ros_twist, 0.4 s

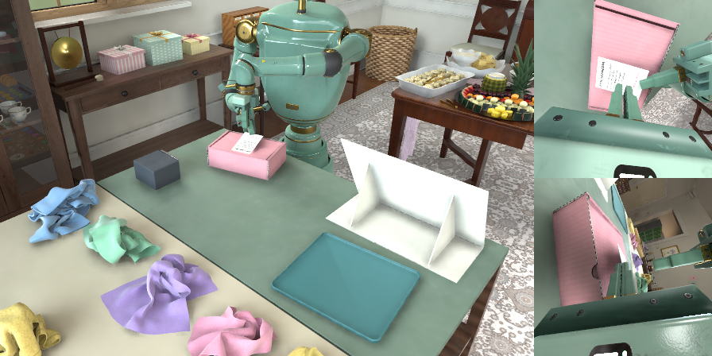R 505 -21 884, 80 58 -17, 20 1 98, 0. L 556 -18 944, 0 -1 -100, -100 -1 0, 5. Base. Camera 1888 688 1625, -78 -36 -52, -43 90 1

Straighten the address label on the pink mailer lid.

right_twist: {linear: {x: -0.014, y: -0.010, z: 0.000}, angular: {x: -0.01, y: 0.01, z: -0.03}}
right_gripper: {position: 0.000}
left_twist: {linear: {x: 0.095, y: 0.005, z: -0.132}, angular: {x: 0.00, y: 0.00, z: 0.00}}
left_gripper: {position: 0.007}
cmd_vel: {linear: {x: 0.000, y: 0.000}, angular: {z: 0.000}}
